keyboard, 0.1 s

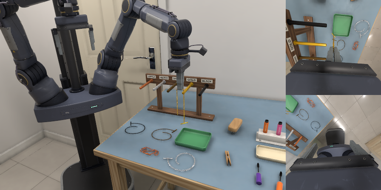R -263 115 809, 0 100 0, -93 0 -38, 110. L 128 298 799, 0 100 0, -49 0 -87, 2. Camera 512, -3 37 93, 100 8 0

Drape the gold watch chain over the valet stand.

L> d1 w2 x2
